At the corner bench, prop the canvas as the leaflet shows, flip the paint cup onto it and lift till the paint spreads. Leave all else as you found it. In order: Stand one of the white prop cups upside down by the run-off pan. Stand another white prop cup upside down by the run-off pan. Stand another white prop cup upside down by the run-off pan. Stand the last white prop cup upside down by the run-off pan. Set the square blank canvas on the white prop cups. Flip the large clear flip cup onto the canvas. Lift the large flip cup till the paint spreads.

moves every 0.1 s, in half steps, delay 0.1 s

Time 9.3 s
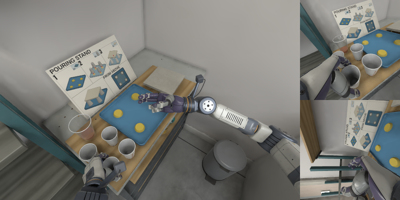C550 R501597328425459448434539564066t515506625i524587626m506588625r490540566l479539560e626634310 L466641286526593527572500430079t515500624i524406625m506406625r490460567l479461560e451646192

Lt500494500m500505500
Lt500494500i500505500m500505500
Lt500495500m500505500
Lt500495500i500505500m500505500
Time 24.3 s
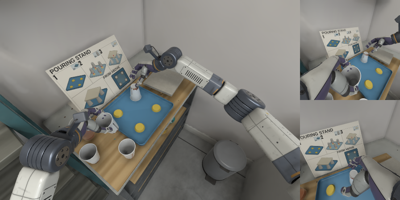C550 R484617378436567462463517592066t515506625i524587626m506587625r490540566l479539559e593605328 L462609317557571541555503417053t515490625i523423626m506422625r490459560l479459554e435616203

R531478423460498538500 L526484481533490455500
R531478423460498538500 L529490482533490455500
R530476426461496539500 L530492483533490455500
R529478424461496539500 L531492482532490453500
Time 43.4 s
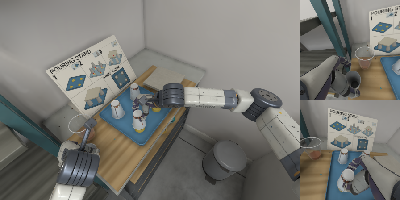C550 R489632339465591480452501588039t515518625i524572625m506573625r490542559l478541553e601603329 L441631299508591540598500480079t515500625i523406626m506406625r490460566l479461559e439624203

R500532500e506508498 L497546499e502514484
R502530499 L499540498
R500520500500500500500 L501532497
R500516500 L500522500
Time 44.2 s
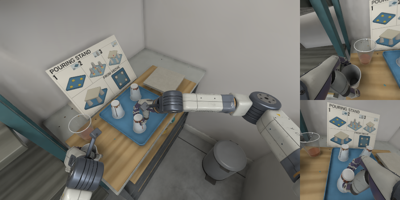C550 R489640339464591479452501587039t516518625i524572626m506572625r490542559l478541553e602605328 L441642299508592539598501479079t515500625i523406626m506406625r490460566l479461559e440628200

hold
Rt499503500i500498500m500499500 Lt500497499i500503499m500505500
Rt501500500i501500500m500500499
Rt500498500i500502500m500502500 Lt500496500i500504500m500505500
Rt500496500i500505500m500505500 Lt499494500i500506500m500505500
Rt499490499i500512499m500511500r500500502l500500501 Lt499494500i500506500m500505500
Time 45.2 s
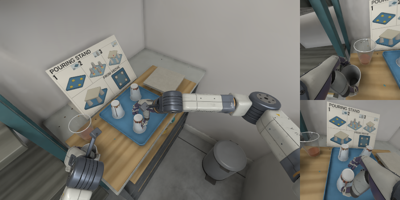C550 R489640339464591480452501588066t515506624i524587625m507586625r490542562l478540557e602605328 L441642299508592539598501479058t515490624i523417625m506417625r490460566l479461559e440628200

Lt500501500i500501500m500505500
Rr500500502 Lt500498500i500501500m500501500
Rr500499501 Lt501493500i500503500m500501500r500500498l500499498
R500488500498500501500r500499501 L500486500502500499500r500500497l501500497
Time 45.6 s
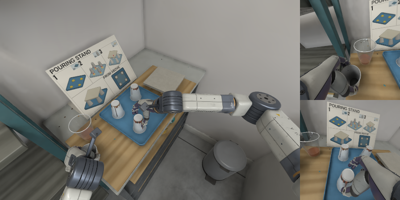C550 R489640339464591480452501588066t515506625i524587625m507587625r490542565l479539559e602605328 L441642299508592539598501479055t515489624i523420625m506420625r490460566l479461559e440628200

R503466501493500504500r500499501 L499462498505500497500i500503500m500502500l501500497
R504436502488502510500 L499430498510502493500t500494500i500504500m500503499r500500497l501500498
R507412500482502516500r500499501 L499398498513504491500r500500497l500499498e483462506
R509410496475502524500 L506384498521506489500
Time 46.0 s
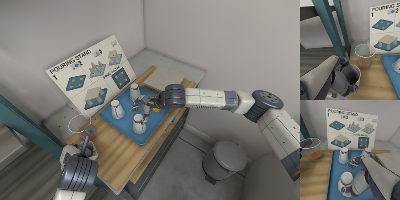C550 R489629339458587473452504588066t515506625i524587625m507587625r490540565l479539559e604602328 L441629299512589544598498478053t515488625i524420625m506420625r490460562l479461556e438624201

R514428496468502528500 L516390499531508482500
R516454495465502530500 L530416502538510478500r500499498l500499499
R515470493465502530500 L537442505541512476500
R516478492465502530500e547516488 L540464507543512475500
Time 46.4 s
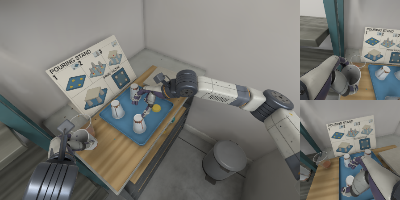C550 R492617337442568456452515586066t515506625i524587625m507587625r490540566l479539559e612603327 L447610300527573563595491470052t515488625i524420625m506420625r491459560l479459554e437624199

R515478490466502532500e545514488 L540478507544512476500
R517478489466502532500 L545486507544512476500
R517480489463502531500 L546490508543512475500
R516480492463502531500 L546490508543512475500
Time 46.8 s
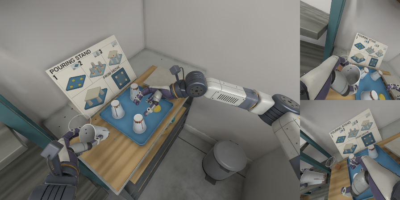C550 R494611334429541443449525582066t515506625i524587625m507587625r490540566l479539559e620607325 L456605303543545578590486458052t515488625i524420625m506420625r491459559l479459554e442635193

R515480490463502531500 L547492510543512475500e542562473
R514480489466502532500 L547492510544510476500e548560478
R513480487466502532500 L547492510546510475500
R513482487465502530500 L547492510543512475500
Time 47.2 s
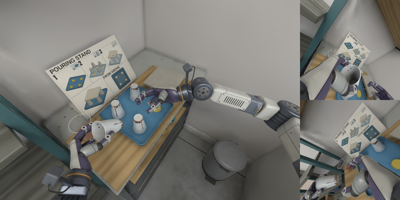C550 R497606332422510438443532576066t515506625i524587625m507587625r490540566l479539559e626612321 L466602305555511583583485447052t515488625i524421625m506420625r491459559l479459554e452648189

R513482487465502530500 L546492513543512475500
R512480485465502530500 L546492513544512476500
R512480485466502532500 L549494513544510476500
R511482488468502528500 L544492512540510477500
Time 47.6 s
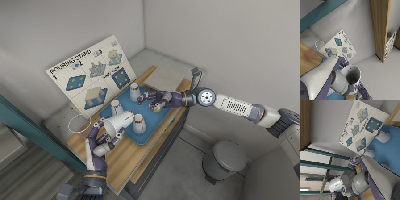C550 R500600329423478441437538568066t515506625i524587625m507587625r490540566l479539559e629620317 L476599307561476576576489436052t515488625i524421625m506420625r491459559l479459554e466659189

R511488491475502521500 L535494510531508482500
R506490494484502515500 L520496506518504488500
L508500502508502495500
hold
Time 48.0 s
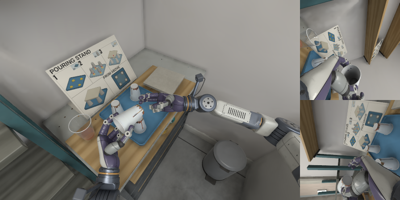C550 R501598328425462446434539564066t515506625i524587625m507587625r490540566l479539559e630627313 L481597308561460569573493432052t515488625i524421625m506420625r491459559l479459554e473662190

hold
hold
R492502491t500504499i499494500m500495500
R483502480
R469502467t500504500i500494500m500495500
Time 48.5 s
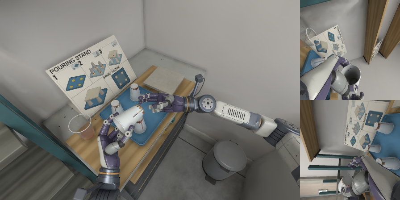C550 R500598327425462445434539564062t515508624i524584625m507585625r490540566l479539559e629627314 L481598308561460568572493431052t515488625i524421625m506420625r491459559l479459554e472662190

R463502465t500505500i500495500m500495500
R467502467t500505500i500495500m500495500 L500500500
R476502475t500505500i500495500m500495500
R489502486t500504500i500495500m500495500
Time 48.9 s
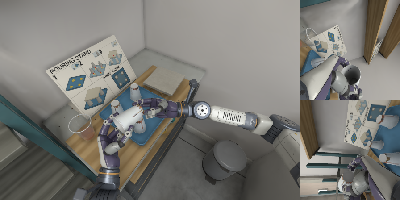C550 R493598320425462445433538564050t515513624i524578625m506578625r490540566l479539559e625623317 L481598308561460568573493432052t515488625i524421625m506420625r491459559l479459554e472662190

Rt500504500i500496500m500495500
R500500500t500504500i500496500m500495500
Rt500504500i500496500m499500500
Rt500499500i500496500m500501500
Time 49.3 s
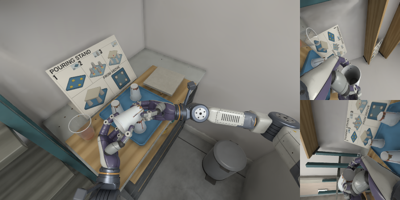C550 R492598319425462446434539564041t515517624i524573625m506575625r490540566l479539559e625622318 L481598308561460568572493431052t515488625i524421625m506420625r491459559l479459554e472662190

Rt500503500i500499500m500498500
Rt500506499m500496499r500500497l500500498
hold
Rt500506499i499497499m500496499r500500497l501500497
Rr500500497
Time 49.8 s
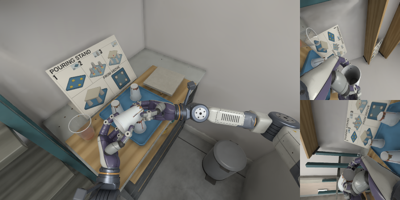C550 R492598319425462446434539564039t515519624i524572625m506574625r490540563l479539557e625622318 L481598308561460568572493431052t515488625i524421625m506420625r491459559l479459554e472662190

Rl501501498
Ri500497500r500501498l500501498 Lt500497500i500501500m500501500
Rr500501498 Lt500501500i500499500m500499500
R501500502 Lt500502500i500498500m500498500
Rr500501498l500501499 Lt500504500i500496500m500495500
Lt500510500i500489500m500490500r500500502l500501501
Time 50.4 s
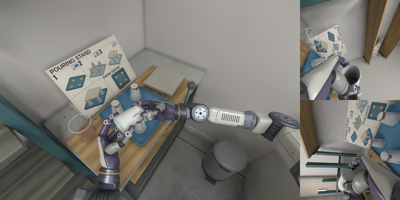C550 R493598319425462446434539564039t515518624i524572625m506573625r490541560l479540554e625622318 L481598308561460568572493431056t515490625i524419625m506418625r491459559l479459554e472662190

Lt501518500i500479500m500479500r500500503
Lt500517499i500483500m500481500r500500504l500500502
Lt500512499m500487500r499499503l500500502
Li500496499r499500502
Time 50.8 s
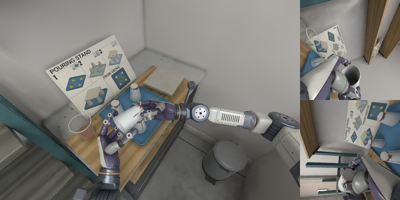C550 R493598319425462446434539564039t515518624i524572625m506573625r490541559l478541554e625622318 L481598308561460568572493431095t515508624i524399626m506397625r490459563l478460556e472662190

Lr500500502l500500502
hold
Lr500500502l500500502
Lr500501501
hold
Ll501501501
L499500498
R509500511502500499500 L491500489
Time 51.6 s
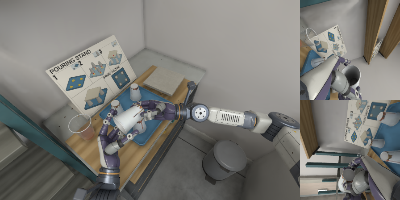C550 R493598319425462446434539564039t515518624i524572625m506573625r490541559l478541554e625622318 L481598308561460568572493431096t515510624i524396625m506396625r490460566l479460559e472662190

R526500529502500496500 L478500476
R536500548511502488500 L462506467496492500500
R535498561523502476500t501506500 L451518468489476505500
R528496565532502465500e522420524 L450528475483464506500e565532489
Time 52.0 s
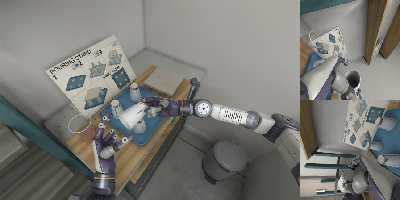C550 R498599326423469444436539567040t515518624i524572625m506573625r490541559l478541554e629620317 L476598303558461572575492435096t515510624i524396625m506396625r490460566l479461559e473663185

R523498566534504461500 L454532484480460506500e570530502
R519498562536504460500 L459532491482460505500e560522509
R516500558536504460500 L461532494482458505500e550516511
R515498560536504460500 L463532495480458506500e538510511
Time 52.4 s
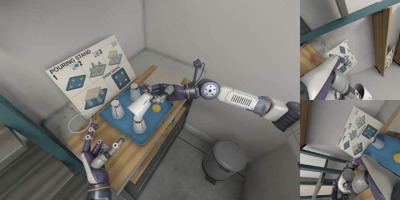C550 R502600339418505443448537577040t515518625i524572625m506573625r490541559l478541554e630606321 L466605301537474589590489459096t515510624i524396625m506396625r490460566l479461559e484668185

R516498558536506460500 L463532495479458504500e529506512
R515498557536504460500 L463532495480460506500e520504516
R515498557536504460500 L463532495480460506500e510500515
R513500556536504460500 L463532498480458506500e499498517
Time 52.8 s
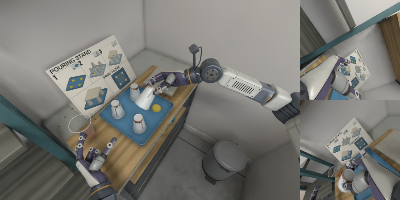C550 R506601351423541451460529587040t515518625i524572625m506573625r490541559l478541554e626599324 L457613300511489599599489488096t515510624i524396625m506396625r490460566l479461559e489669188

R513502553534504461500 L463530498482458505500e487492520
R510512548533504462500 L464534499482460505500e478490521
R510520546534504464500 L465536501480460506500e469486522
R506536539532504465500 L463542505480462506500e465482523
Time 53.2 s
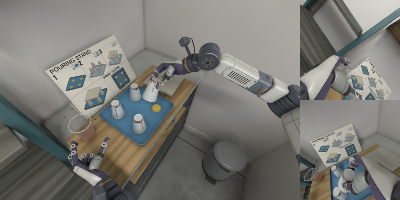C550 R509603363437570466469517593040t515518625i524572625m506573625r490541559l478541554e620593327 L448620300482502598598493518096t515510624i524396625m506396625r490460566l479461559e484667192

R506556532529504467500 L463548509483466506500e460480523
R502576522525504472500 L466560517486472504500e470484520
R499592510521502477500 L471572526492480503500e488492515
R497590499516500485500 L480570527496490500500
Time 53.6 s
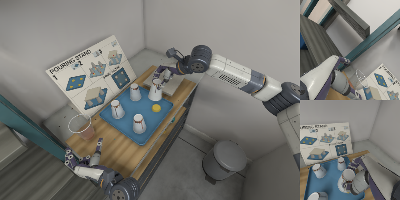C550 R510616369454587483474505596040t515518625i524572625m506573625r490541559l478541554e616595328 L440631302460511591592499540096t515510624i524396625m506396625r490460566l479461559e479664196

R501574497511500488500 L488558522
R502546499 L494536513
R499520498503502498500 L497518507
hold
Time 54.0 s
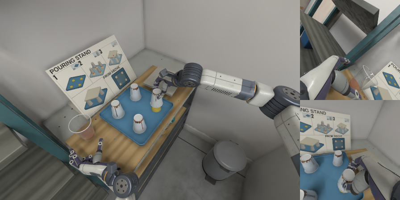C550 R511630369460591489474500597040t515518625i524572625m506573625r490541559l478541554e616598327 L438641306458512590590500543096t515510624i524396625m506396625r490460566l479461559e480664196

L500500500
hold
R500500500
R500508500
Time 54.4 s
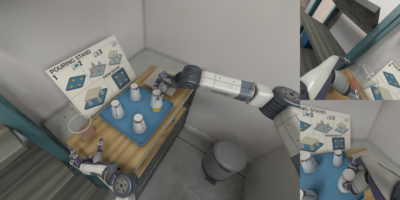C550 R510630369460591490474500597040t515518625i524572625m506573625r490541559l478541554e616598327 L438641306458512590591500542096t515510624i524396625m506396625r490460566l479461559e480664196

R500520500
R501530502
R501534502
R500532500
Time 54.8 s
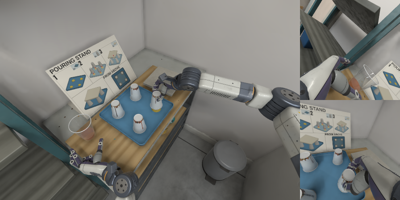C550 R510634369460591490474500597040t515518625i524572625m506573625r490541559l478541554e616600327 L438641306458512590591500542096t515510624i524396625m506396625r490460566l479461559e480664196

R502528499
R502522499
R500516500
R500508500
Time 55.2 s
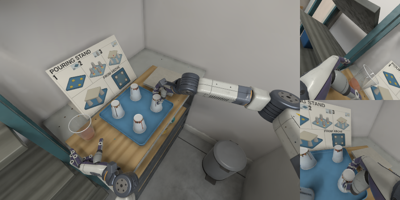C550 R511639369460591490474500597040t515518625i524572625m506573625r490541559l478541554e617602327 L438641306458512590591500542096t515510624i524396625m506396625r490460566l479461559e480664196

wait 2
Rt500503500i500499500m500499500
Rt499500500i500499500m500499500
Rt500498500i500502500m500502500
Rt500496500i500504500m500504500
Rt500490500i500513500m500511500r500500502l500499501
